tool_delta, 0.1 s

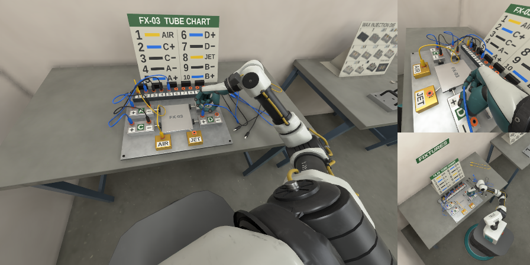R 47 411 378, -27 88 -38, -82 -1 57, 0, tips 18 36 106, 19 55 108, 6 43 74, -10 40 66, -22 40 59. Base. Head -27 48. Camera 487, 6 84 55, 100 -7 0

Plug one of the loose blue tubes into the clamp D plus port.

R500500501t500496500i500495499m500500500r500500500l500500499
